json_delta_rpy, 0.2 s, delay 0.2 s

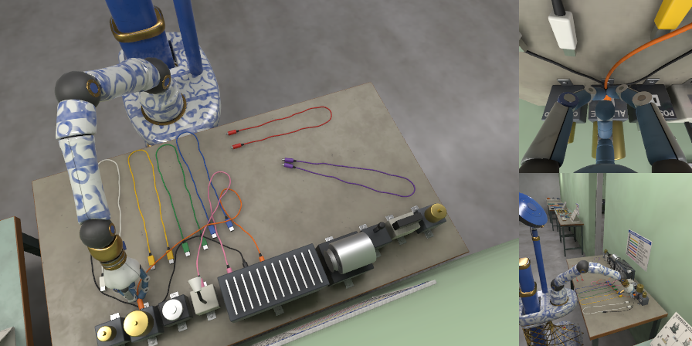R 682 -203 43, 53 1 -85, 41 87 27, 10, tips 0 -8 144, 10 5 146, 17 -10 95. Base. Camera 860 56 1086, -37 15 -92, 33 95 2

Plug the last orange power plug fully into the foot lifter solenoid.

{"arm": {"grip": 0.00}}
